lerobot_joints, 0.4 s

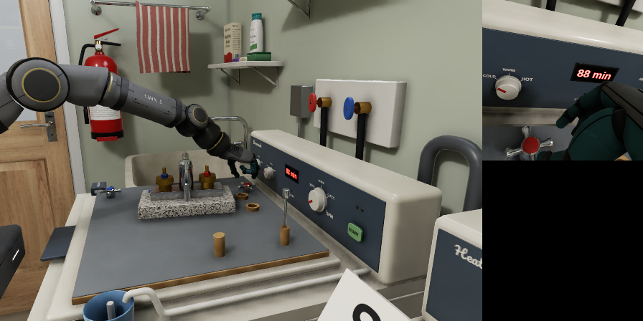R joints -18 51 1 62 -30 25 83, 701 199 72, 26 42 -87, 85 -52 0, 20, tips 13 17 104, 13 62 106, 5 37 63. Torso joints 579. Base. Camera 414 -615 335, 31 92 -25, 95 -32 0
{"j1.pos": -17.7, "j2.pos": 50.5, "j3.pos": 1.2, "j4.pos": 62.2, "j5.pos": -30.4, "j6.pos": 25.3, "j7.pos": 82.6, "grip.pos": 24, "thumb_x.pos": 12.9, "thumb_y.pos": 16.9, "thumb_z.pos": 104.4, "index_x.pos": 12.8, "index_y.pos": 61.7, "index_z.pos": 105.5, "middle_x.pos": 5.1, "middle_y.pos": 36.8, "middle_z.pos": 62.6, "t1.pos": 578.7, "forward.pos": 0.0, "left.pos": 0.0, "turn_left.pos": 0.0}

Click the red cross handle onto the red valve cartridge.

{"j1.pos": -21.5, "j2.pos": 58.2, "j3.pos": -2.3, "j4.pos": 55.2, "j5.pos": -31.1, "j6.pos": 25.9, "j7.pos": 87.8, "grip.pos": 25, "thumb_x.pos": 13.0, "thumb_y.pos": 16.3, "thumb_z.pos": 104.6, "index_x.pos": 12.6, "index_y.pos": 61.9, "index_z.pos": 105.5, "middle_x.pos": 5.1, "middle_y.pos": 36.8, "middle_z.pos": 62.7, "t1.pos": 578.7, "forward.pos": 0.0, "left.pos": 0.0, "turn_left.pos": 0.0}
